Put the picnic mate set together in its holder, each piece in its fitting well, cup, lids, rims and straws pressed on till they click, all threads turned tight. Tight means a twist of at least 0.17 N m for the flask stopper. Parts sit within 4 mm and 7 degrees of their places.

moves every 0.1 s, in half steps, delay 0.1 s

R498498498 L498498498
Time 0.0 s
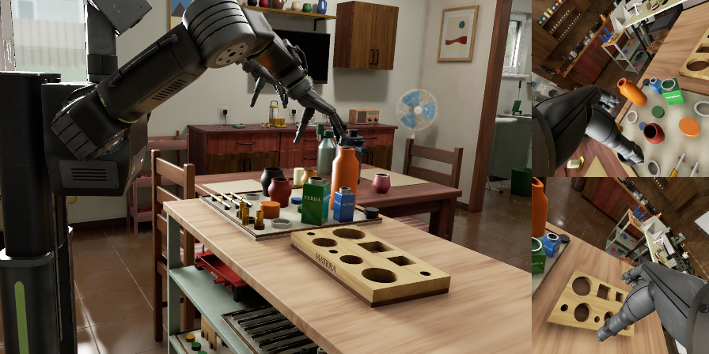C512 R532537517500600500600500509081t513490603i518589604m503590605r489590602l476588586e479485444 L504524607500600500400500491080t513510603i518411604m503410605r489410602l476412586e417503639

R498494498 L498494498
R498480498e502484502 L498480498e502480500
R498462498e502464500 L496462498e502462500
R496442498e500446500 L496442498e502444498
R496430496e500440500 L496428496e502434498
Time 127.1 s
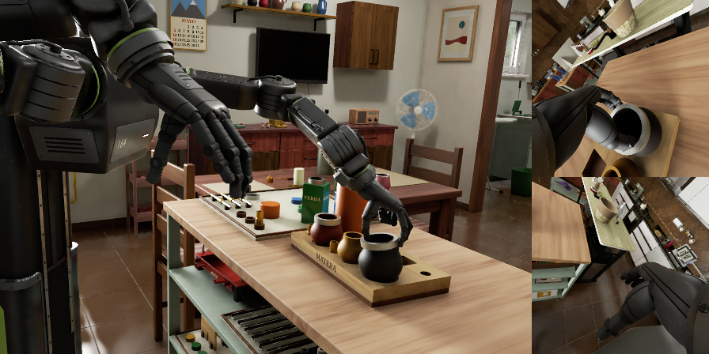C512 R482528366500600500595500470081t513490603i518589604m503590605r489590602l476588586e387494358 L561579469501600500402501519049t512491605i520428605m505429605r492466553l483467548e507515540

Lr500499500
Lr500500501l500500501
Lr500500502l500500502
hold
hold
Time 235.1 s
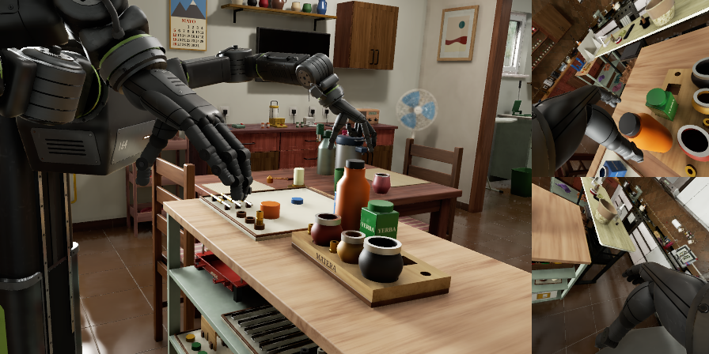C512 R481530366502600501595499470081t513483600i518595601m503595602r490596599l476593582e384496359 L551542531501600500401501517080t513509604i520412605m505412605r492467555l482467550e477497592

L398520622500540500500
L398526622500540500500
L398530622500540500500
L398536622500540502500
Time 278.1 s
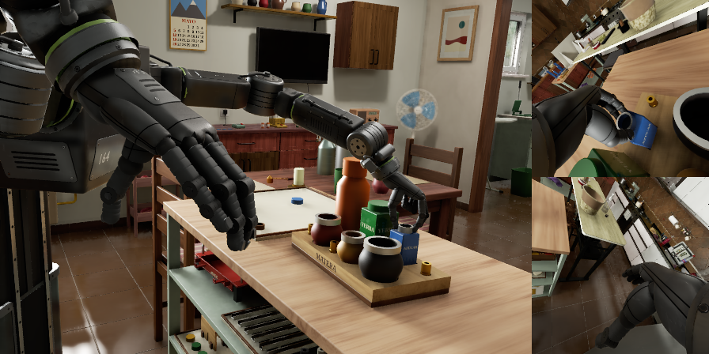C512 R483530334502600501595498470081t513483600i518595601m503595602r490596599l476593582e385497328 L579579489499600493402500521024t513481604i520443606m504444605r491464547l482465543e498513540

Re504502498 L496510500e505498492
hold
L498504502
hold
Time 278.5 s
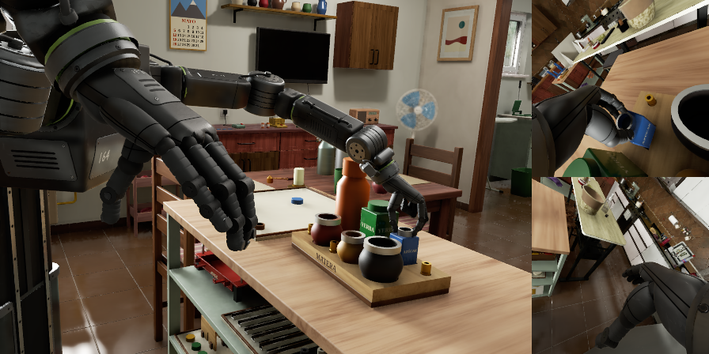C512 R482530334502600501595498469081t513483600i518595601m503595602r490596599l476593582e385496328 L578580489499600493402500521024t513481604i520443606m504444605r491464547l482465543e498513540

hold
hold
L498498502
hold
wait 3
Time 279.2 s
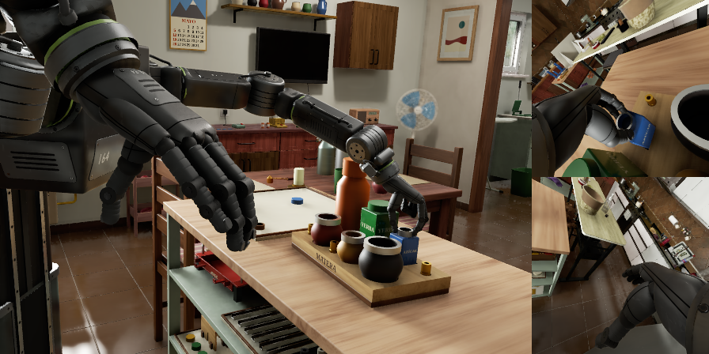C512 R482530334502600501595498470081t513483600i518595601m503595602r490596599l476593582e385497328 L578580489499600493402500521024t513481604i520443606m504444605r491464547l482465543e498513540

hold
L498500502t501488497i499507498m500505498
Lt500498500i500501500m500501500
Lt500501500i500499500m500499500
L498500502500502500500t500501500i500498500m500498500
Lt500501500i500498500m500497500
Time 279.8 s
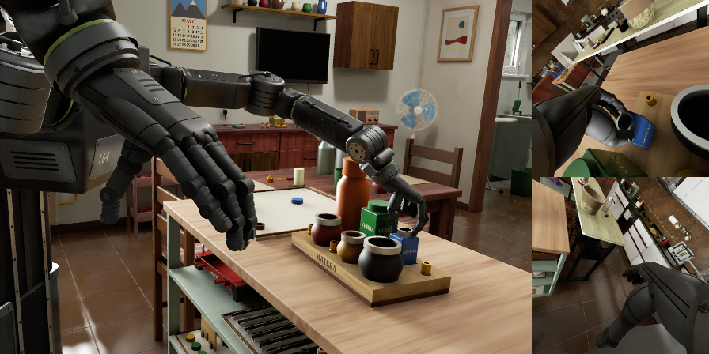C512 R482530334502600501595498470081t513483600i518595601m503595602r490596599l476593582e385497328 L578580489499600493402500521028t513483605i521442606m505443605r491464547l482465543e498513540

L498496502t500502500i500497500m500497500
L498480502500502500500t500507500i500492500m500492500r500501502l500501502
L498456504t500511500i499487499m500487500
L503426510500500500500t500515500i499484499m500483500r500502505l501502505
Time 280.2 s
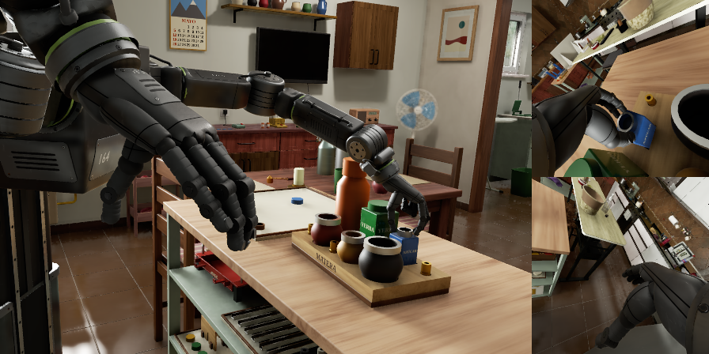C512 R483530334502600501595499470081t513483600i518595601m503595602r490596599l476593582e385497328 L578579489499600493402500522037t513487605i521437606m505438605r491464548l481465544e498513540

L508404525500496500500i499487500m501486500r500500504l500501502
L522404556500490500500i500492500r500500503l500500502
L533422589500482500500r500500502l500500501
L541448620502478500500m500499500e487482517
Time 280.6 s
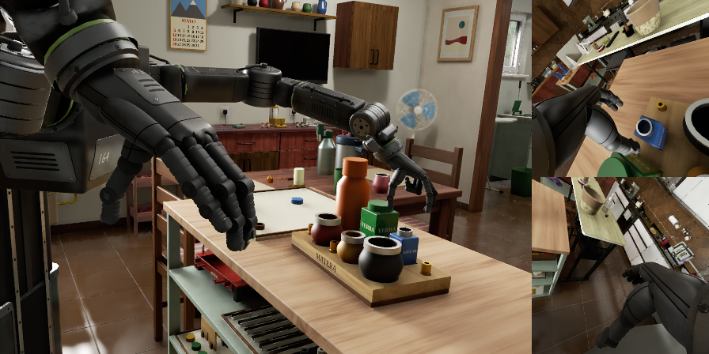C512 R482530334502600501595498470081t513483600i518595601m503595602r490596599l476593582e385497328 L580566494499600494402500520065t513500605i520422606m505422605r491465552l481466547e497508542

L545470638502474500500r500500502l501500501e493492511
L540488646502472500500l501500501e495500510
L536500647502470500500r500500501l500500501e493508507
L528508649502468498500l500500501e493514509
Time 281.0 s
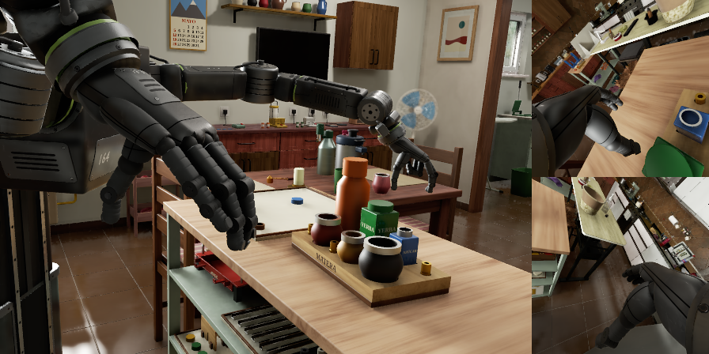C512 R483530334502600501595498470081t513483600i518595601m503595602r490596599l476593582e385497328 L587561513499600494400500506066t513500605i520421605m505421605r491465554l482466548e495506545

L522512650502468498500r500501501e496516506
L514516652504466498500
L506518653504466500500
L496522652504466500500
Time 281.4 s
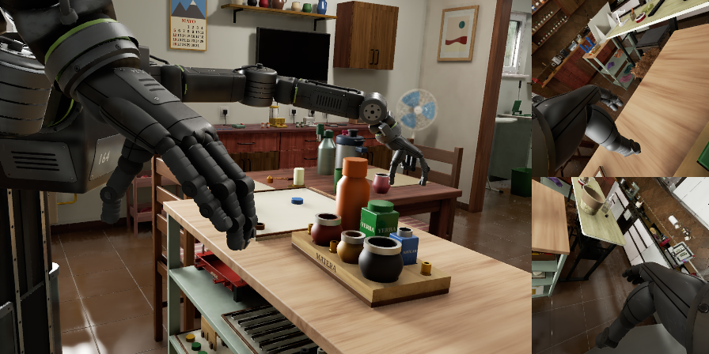C512 R482530334502600501595498470081t513483600i518595601m503595602r490596599l476593582e385497328 L591564539500600495401500487066t513500605i520421605m505421605r491466555l482466549e494509546

L486524651504466500500
L476526651504464500500
L466526648502464500500
L454528645502464500500
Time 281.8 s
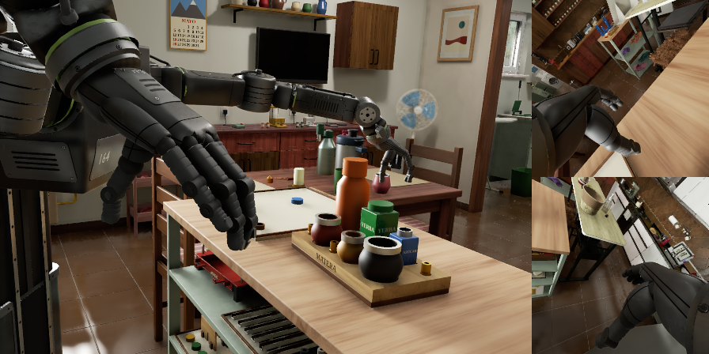C512 R482530334502600501595498470081t513483600i518595601m503595602r490596599l476593582e385497328 L590567559501600496404499472066t513500605i520421605m505421605r491466555l482466549e493512547

L445528640502464500500
L433530635504464500500e467510535
L423530630504464500500e462506543
L414530625504466500500e452502550
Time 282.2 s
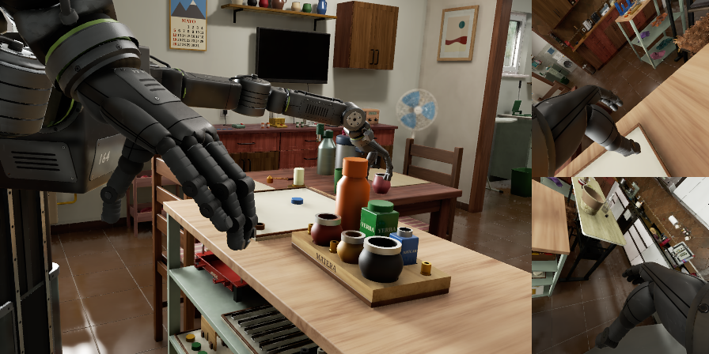C512 R482530334502600501595498470081t513483600i518595601m503595602r490596599l476593582e385497328 L581572583501600497412500452066t513500605i520421605m505421605r491466555l482466549e488515553

L406530619502466500500e446498552
L399530612502468502500e442500553
L393530606502468502500
L388530599502468502500
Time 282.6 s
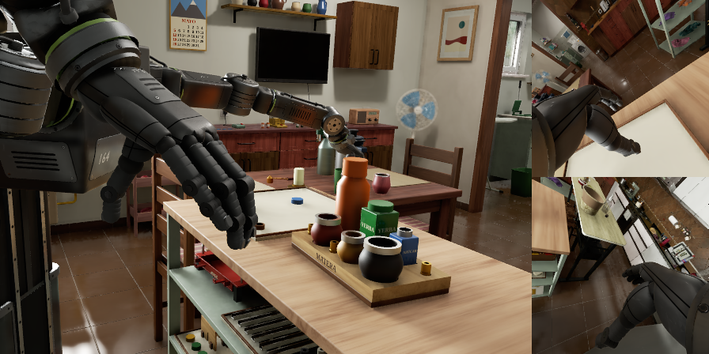C512 R482530334502600501595498470081t513483600i518595601m503595602r490596599l476593582e385497328 L566577601501600499422500438066t513500605i520421605m505421605r491466555l482466549e479515561

L382528595502470502500
L378530591502470502500
L375530584502472502500
L375532576502472500500
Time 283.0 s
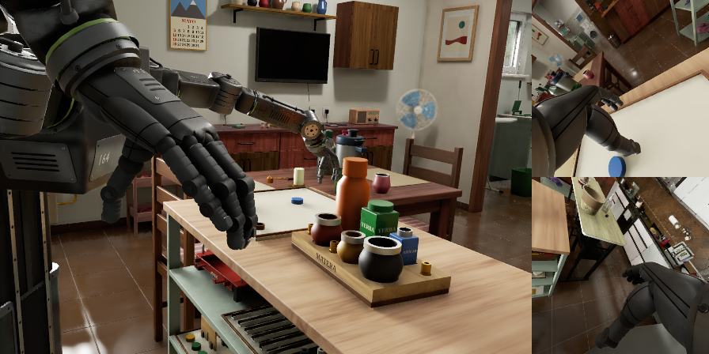C512 R482530334502600501595498470081t513483600i518595601m503595602r490596599l476593582e386497328 L551581614500600500431500427066t513500605i520421605m505421605r491466555l482466549e471515567

L382534567500476500500
L404540550500480500500
L431542535500486502500
L458536521
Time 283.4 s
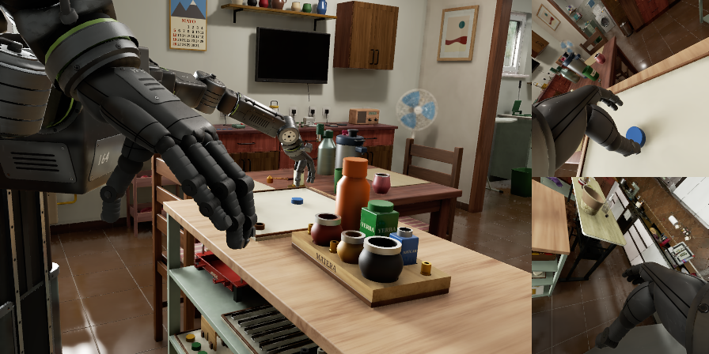C512 R482530334502600501595498470081t513483600i518595601m503595602r490596599l476593582e386497328 L534587624500600500441500419066t513500605i520421605m505421605r491466555l482466549e459515572

L477524510
L490512505500498500500
hold
hold
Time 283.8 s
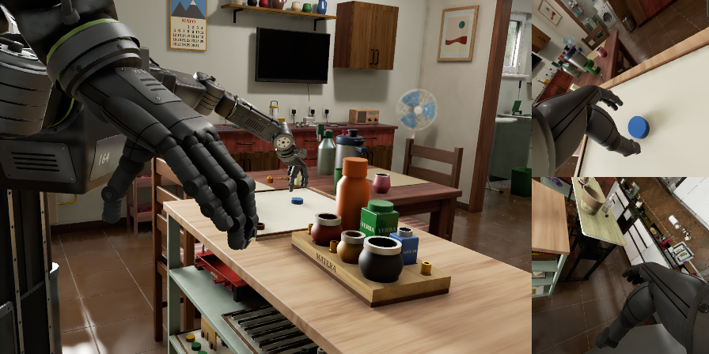C512 R483530334502600501595499470081t513483600i518595601m503595602r490596599l476593582e386497327 L531591626499600500443500418066t513500605i520421605m505421605r491466555l482466549e458516573

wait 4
L498498498
hold
hold
L498498498
hold
hold
hold
L498518498t500495500i500504500m500505500l501501501
L500536498
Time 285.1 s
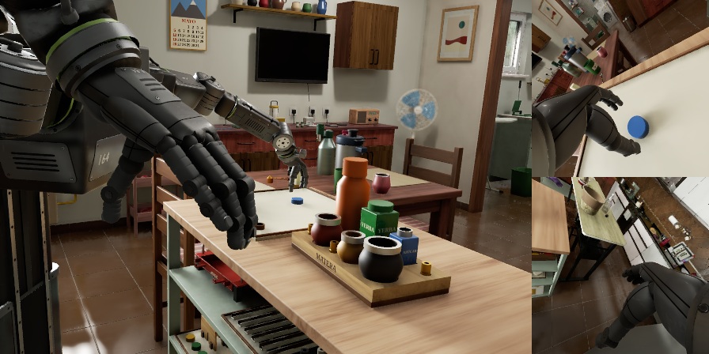C512 R482530334502600501595498470081t513483600i518595601m503595602r490596599l476593582e386497327 L531591626500600500443500418066t513500605i520421605m505422605r491466555l482466549e458516573

L500550498i500504500m500505500
L500554498t499495500i500504500m500505500
L498544500t499495500i500505500m500505500
L498532498m500505500
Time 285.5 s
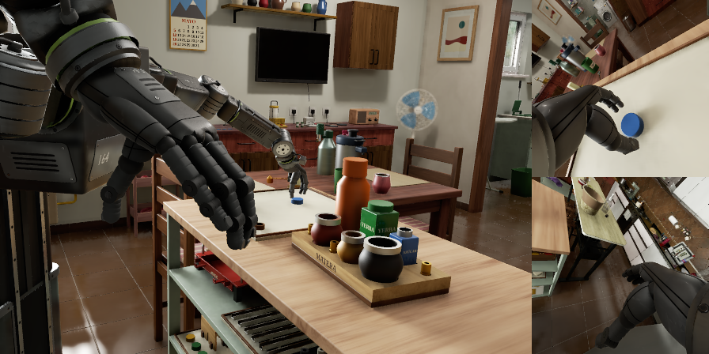C512 R483530334502600501595498470081t513483600i518595601m503595602r490596599l476593582e386497327 L531599625500600500443500418054t513494605i520427605m505428605r491466556l482467550e462520571

Lt500496500i500505500m500505500
L498508498502502500500t500496500i500505500m500505500
Lt500496500i500505500m500505500
L498500500t500496500i500505500m500505500
